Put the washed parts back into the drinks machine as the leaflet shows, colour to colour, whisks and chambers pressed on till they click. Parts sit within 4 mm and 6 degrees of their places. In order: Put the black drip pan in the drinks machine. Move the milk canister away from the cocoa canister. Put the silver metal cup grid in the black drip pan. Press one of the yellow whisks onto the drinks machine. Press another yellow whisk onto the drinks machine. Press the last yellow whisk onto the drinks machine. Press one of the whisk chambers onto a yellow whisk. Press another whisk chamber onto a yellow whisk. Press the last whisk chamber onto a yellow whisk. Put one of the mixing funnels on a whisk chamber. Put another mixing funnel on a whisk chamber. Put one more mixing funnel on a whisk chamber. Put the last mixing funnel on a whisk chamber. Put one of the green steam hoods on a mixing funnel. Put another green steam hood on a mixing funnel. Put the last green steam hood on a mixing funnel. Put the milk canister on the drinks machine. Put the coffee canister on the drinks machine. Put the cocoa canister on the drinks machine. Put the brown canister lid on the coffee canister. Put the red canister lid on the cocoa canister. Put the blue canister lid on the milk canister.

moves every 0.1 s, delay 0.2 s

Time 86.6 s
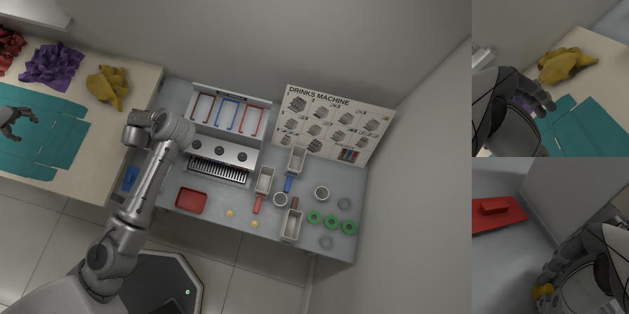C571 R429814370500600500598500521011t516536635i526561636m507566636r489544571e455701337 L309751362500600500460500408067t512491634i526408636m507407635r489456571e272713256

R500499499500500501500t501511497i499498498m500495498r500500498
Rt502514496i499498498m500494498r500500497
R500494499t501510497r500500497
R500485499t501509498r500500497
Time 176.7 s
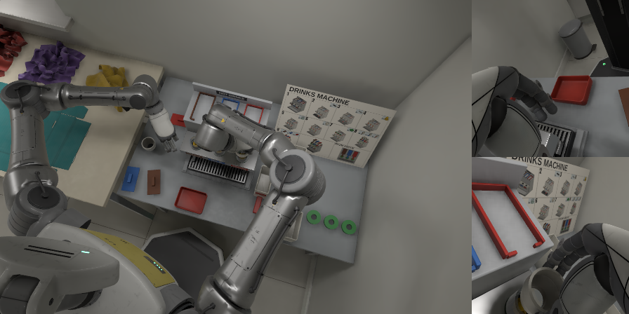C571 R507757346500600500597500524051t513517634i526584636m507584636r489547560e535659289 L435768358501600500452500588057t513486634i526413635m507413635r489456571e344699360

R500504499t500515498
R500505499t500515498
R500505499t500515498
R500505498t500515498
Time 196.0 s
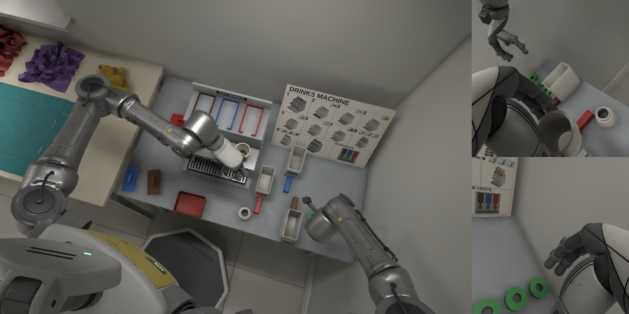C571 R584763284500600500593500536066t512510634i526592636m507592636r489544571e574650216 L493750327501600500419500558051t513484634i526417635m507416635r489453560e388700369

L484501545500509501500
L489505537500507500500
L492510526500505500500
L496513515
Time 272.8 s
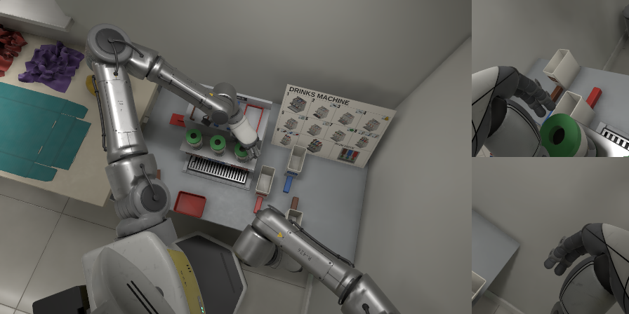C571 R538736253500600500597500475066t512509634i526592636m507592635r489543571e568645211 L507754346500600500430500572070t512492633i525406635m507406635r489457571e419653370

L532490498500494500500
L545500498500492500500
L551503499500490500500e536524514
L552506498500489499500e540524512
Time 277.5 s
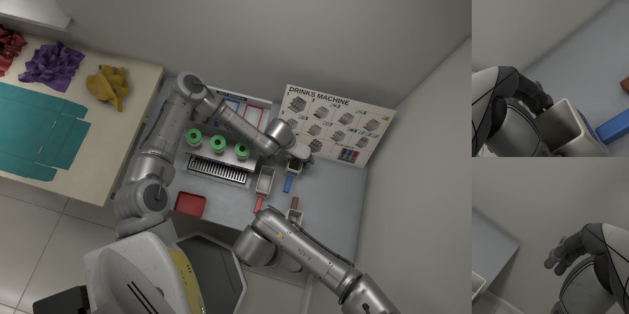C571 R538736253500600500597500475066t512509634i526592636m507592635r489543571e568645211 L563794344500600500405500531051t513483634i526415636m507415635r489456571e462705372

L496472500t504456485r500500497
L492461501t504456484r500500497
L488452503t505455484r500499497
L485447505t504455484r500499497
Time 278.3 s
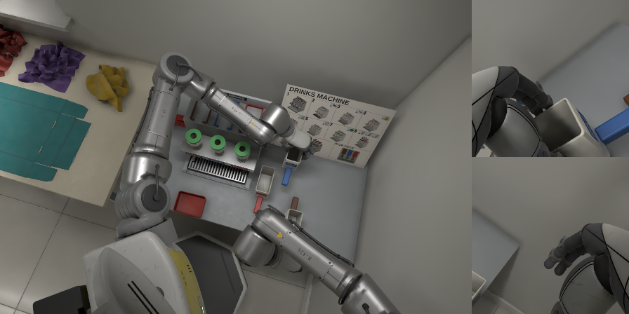C571 R538736253500600500597500475066t512509634i526592636m507592635r489543571e568645211 L555765347500600500405500531049t513481634i525416636m506416635r489455562e450681377

L475447509500499501500t504455484r500498499
L473447509t504455484
L469450510t504455484
L466452512500500500500t504455484
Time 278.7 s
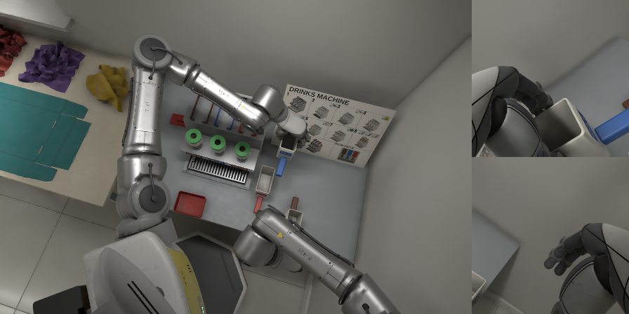C571 R538736253500600500597500475066t512509634i526592636m507592635r489543571e568645211 L547746350500600500405500530049t513481634i525416636m506416635r489454560e441668376

L462457514t504455484
L458462516t504455484
L454469517500499501500t504455484
L451475519t504455484
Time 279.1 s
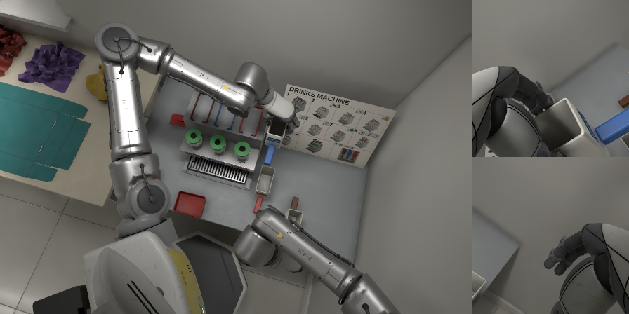C571 R538736253500600500597500475066t512509634i526592636m507592635r489543571e568645211 L532726356501600500404501530049t513481634i525416636m506416635r489453560e421651369

L448481520t503455484
L447487521t503455484e461485475
L447491521t503455484
L450494520t503455484
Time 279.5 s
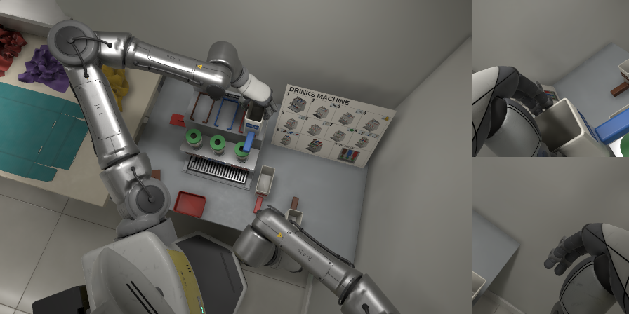C571 R538736253500600500597500475066t512509634i526592636m507592635r489543571e568645211 L514717364501600501404500529049t513481634i525416636m506416635r489453560e407642361

L457499516t503455484
L470505511t503455484
L483511506500499501500t503455484
L493514502t503455484m500523493
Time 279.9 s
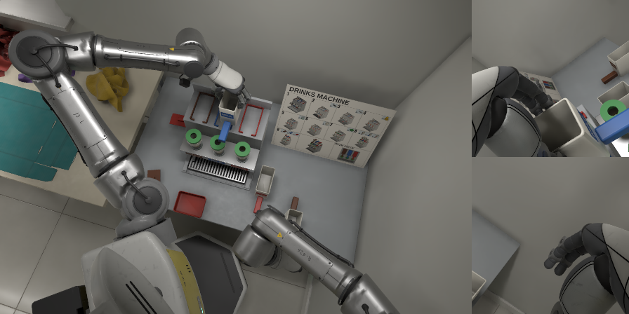C571 R538736253500600500597500475066t512509634i526592636m507592635r489543571e568645211 L493716372501600500404501529049t513481634i525416636m506416635r489453560e392639350

L498511500t503455484
L499505498t503455484
L499500498t503455484
Lt503455484
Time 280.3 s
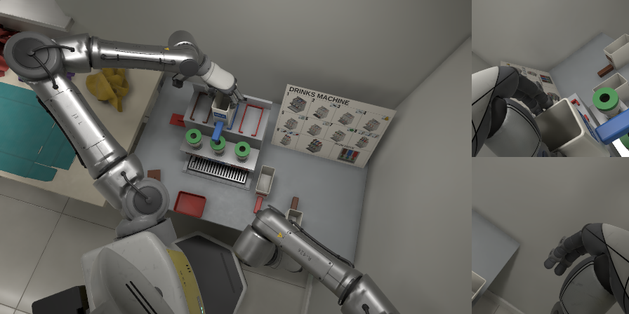C571 R538736253500600500597500475066t512509634i526592636m507592635r489543571e568645211 L490721374500600500404500528049t513481634i526416636m507416635r489453560e392639350

Lt503455484
L499501501498500498500t503455484
L497507506496500495500t503455484
L495511509494499493500t503455484
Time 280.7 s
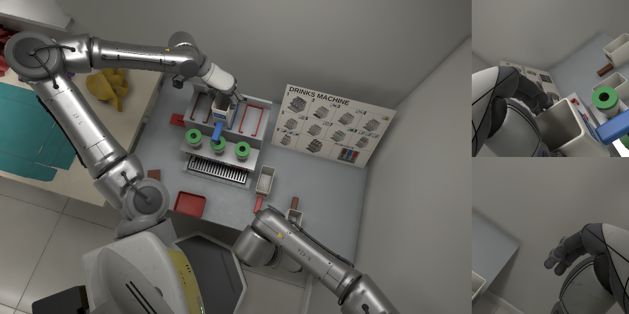C571 R538736253500600500597500475066t512509634i526592636m507592635r489543571e568645211 L490721374500600500404500528049t513481634i526416636m508416635r489453560e392639350

L495512510493499492500t503455484
L496511508495499494500t503455484
L497510503t503455484
L498507499t503455484
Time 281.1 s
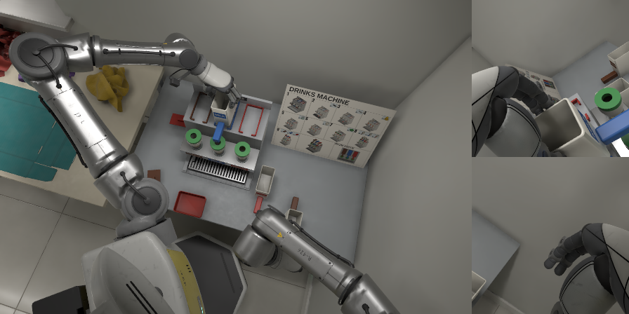C571 R538736253500600500597500475066t512509634i526592636m507592635r489543571e568645211 L489726377510599491404512526049t513481634i526416636m508416635r489453560e392643352

L499503499500500500500t503455484
L498500502t503455484
L497499504500500501500t503455484
L499500502501500503500t503455484
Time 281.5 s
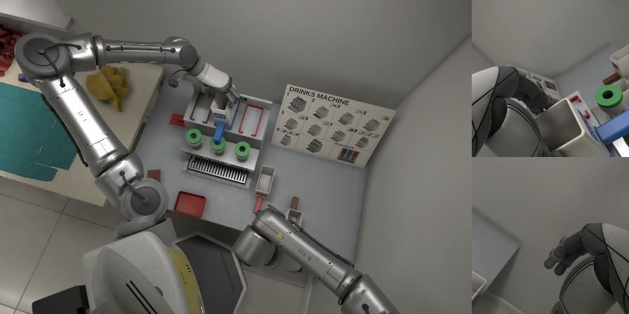C571 R538736253500600500597500475066t512509634i526592636m507592635r489543571e568645211 L489729378511599491404513526049t513481634i526416636m508416635r489453560e393643353

L504501499502500505500t503455484
L506504494505500507500t503455484
L507507490507500508500t503455484
L506506490507501507500t503455484
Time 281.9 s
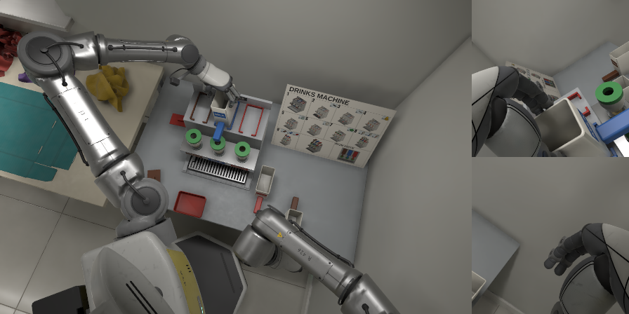C571 R538736253500600500597500475066t512509634i526592636m507592635r489543571e568645211 L489730379508599491404510526049t513481634i526416636m508416635r489453560e395643354

Lt503455484
Lt503455484
Lt503455484
Lt503455484
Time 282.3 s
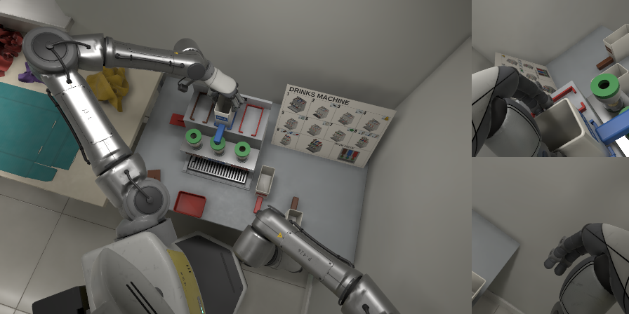C571 R538736253500600500597500475066t512509634i526592636m507592635r489543571e568645211 L491732377499600499404499527049t513481634i526416636m508416635r489453560e398641355

R499495499 Lt501476495i499512498m499512497
R500489498 Lt500501500i500501500m500501500
R500481498 Li500499500m500499500
R499473499
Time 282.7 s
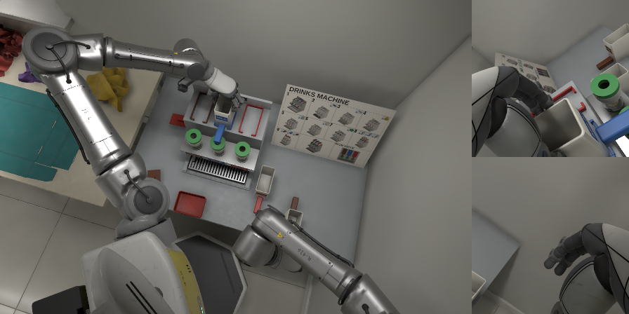C571 R538735253500600500597500475066t512509634i526592636m507592635r489543571e568644211 L491732377499600499404500527050t513482634i526416636m507415635r489453560e397641355

R499467499 Lt500499500i500499500m500499500
R499465499e495474486 Lt500500499i500499500
R500467498e489468487 Lt499504500i500496500m500496500
R500471498e487468489 Lt499509500i500492500m500492500r500502505
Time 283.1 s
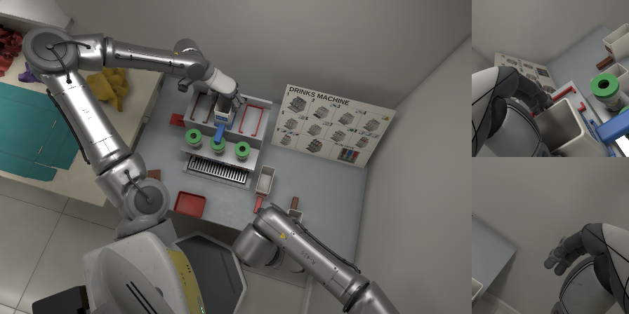C571 R538724253500600500597500475066t512509634i526592636m507592635r489543571e567635206 L491732377499600499404500527054t513484634i526413636m508413635r489453560e397641355

R499477499 Lt498509500i500490500m499489500r500501505
R499483499 Lm499493500r500501506
R500489499 L500495498t500502500i500498500m500498500r500501505
L501486498i500502500m500502500r500502505
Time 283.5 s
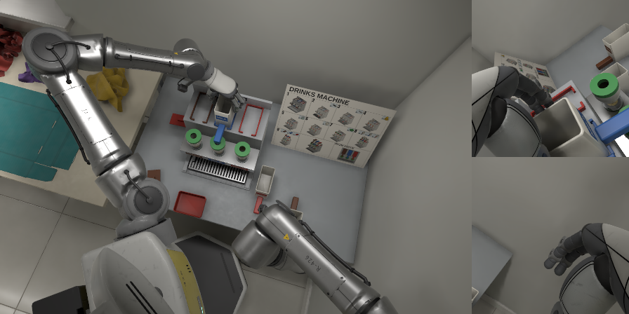C571 R538713253500600500597500475066t512509634i526592636m507592635r489543571e563625202 L491732377499600499404499527072t512492634i526404636m507403636r489454565e397641355

L500476498m500503500r500502504
L499467498500501500500
L501467496499504500500
R499499498 L505476491499508500500
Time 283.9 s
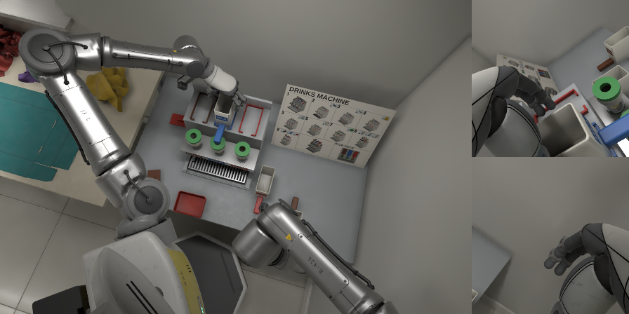C571 R538711253500600500597500475066t512509634i526592636m507592635r489543571e563625201 L491726377499600499404499527072t511493634i526405636m507405636r489457571e395640353

L511488484499512500500
L517496475498516500500
L521499470497518500500
L521500469498519500500t500499500
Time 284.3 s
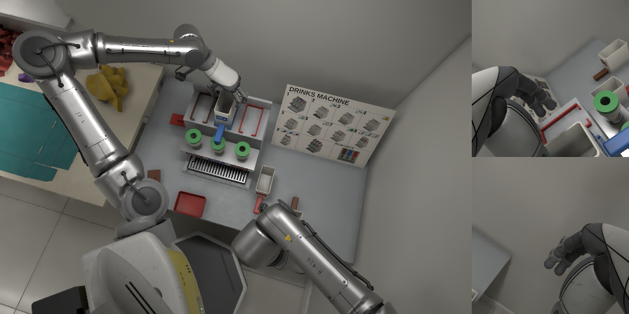C571 R538711253500600500597500475066t512509634i526592636m507592635r489543571e563625201 L494718373499600498408500539072t511493634i526405636m507405636r489457571e397642355

L520500470498519500500
L518500471498520500500
L518500473497520500500
L517500474497519501500
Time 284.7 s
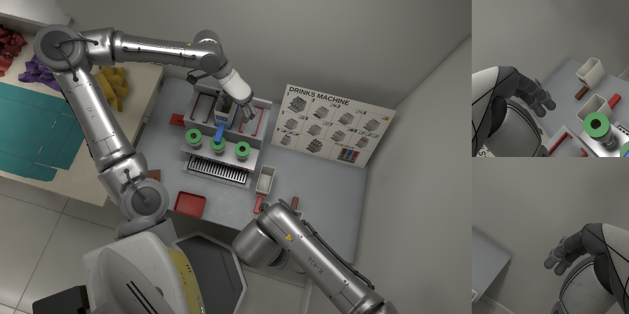C571 R538711253500600500597500475066t512509634i526592636m507592635r489543571e563624201 L503718360498600496422501563071t511493634i526405636m507405636r489457571e407645362

L517501475498519501500
L516502475498519501500
L516502475498519501500
L516502476498519501500
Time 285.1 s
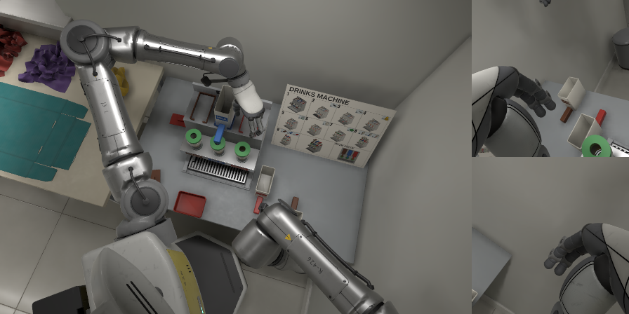C571 R538711253500600500597500475066t512509634i526592636m507592635r489543571e563624201 L510719350495600493443503582071t511493634i526405636m507405636r489457571e419648368

L515503476498519501500
L515503477498519501500
L515503477499519501500
L515504477499519502500e544507505
